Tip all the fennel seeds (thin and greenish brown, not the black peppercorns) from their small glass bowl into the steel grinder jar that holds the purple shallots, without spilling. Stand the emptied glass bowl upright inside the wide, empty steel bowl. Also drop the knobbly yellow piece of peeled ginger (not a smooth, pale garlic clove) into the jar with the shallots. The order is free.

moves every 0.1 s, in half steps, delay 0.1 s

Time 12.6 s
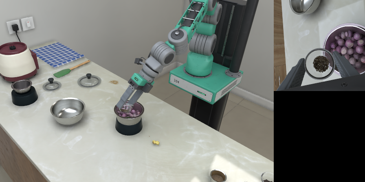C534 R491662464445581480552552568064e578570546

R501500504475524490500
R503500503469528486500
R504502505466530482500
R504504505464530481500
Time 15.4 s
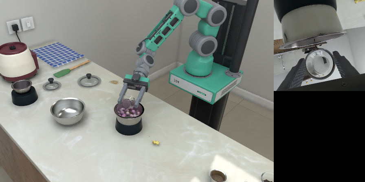C534 R495662470470521407595499469064e560583563

hold
hold
hold
hold
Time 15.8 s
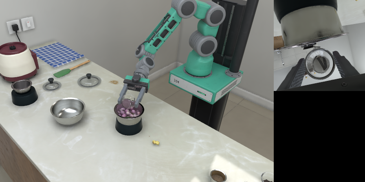C534 R495663470470519406595499469064e559584563

hold
hold
hold
hold
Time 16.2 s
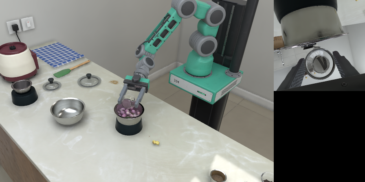C534 R495663470470519406595499469064e559584563

hold
R498492501507500509500e518492503
R492484502514500519500e533480505
R478474504525500530500e545470506
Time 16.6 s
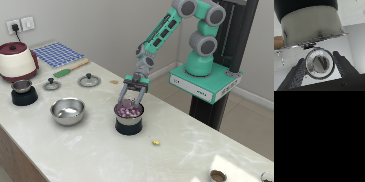C534 R494662470469520407595503469064e562582563

R462472506535498538500e548466508
R444476509546496545500
R435482512551494550500
R428488512553490550500
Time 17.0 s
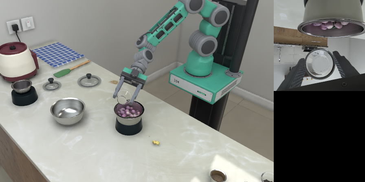C534 R486657472464534413590536477064e569577564

R427492512555488549500
R427498514555484547500
R427500514556482545500
R428504516557480542500
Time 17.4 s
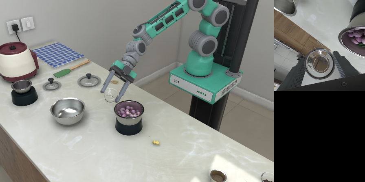C534 R474656474459549423576565500064e569575563

R427504514559478540500
R430506515558474538500
R428508516560472535500
R428512516559468532500
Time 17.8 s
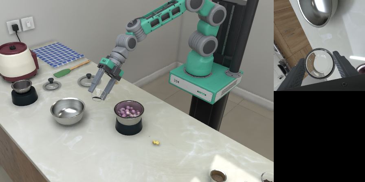C534 R458657477454566441550575544064e563576557

R429514513560468529500
R431516515559466527500
R431516515560464523500
R431520515562462520500
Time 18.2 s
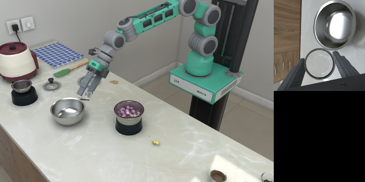C534 R446659480452576457526560576064e556579552

R433524514561460516500
R437526513558460513500
R444528514553464510500
R453530511543470507500
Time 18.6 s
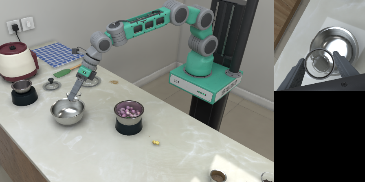C534 R431664483453586479494521598064e542591541

R465532508535476505500
R476530504521486502500
R485530504
R492518502
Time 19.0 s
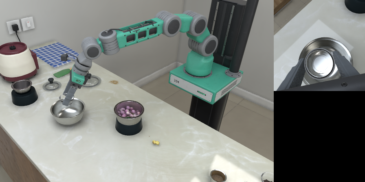C534 R425670485453588490480501598064e537598536

hold
hold
hold
R498514501
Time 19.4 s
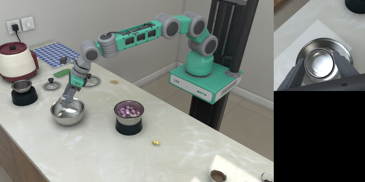C534 R424672485453588490479500598064e537600536

R499530502
R497550503
R497558503
R499558502
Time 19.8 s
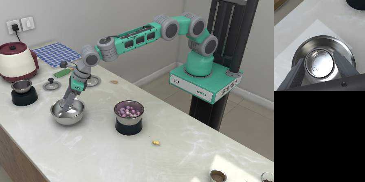C534 R424680485453588490480500598064e535603536

R498552501498498501500
R500542500
R501534502
R500524500
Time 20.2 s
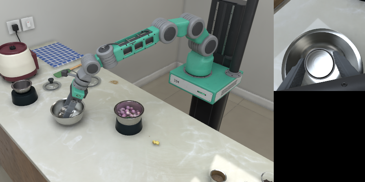C534 R424689486453588489479501598064e534606536

R500516500
R500508500
hold
hold
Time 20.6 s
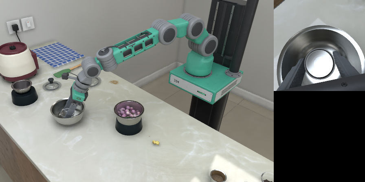C534 R424691486453588489479501598064e534607536

R500502500500500500510
R500502500500500500509
hold
hold
hold
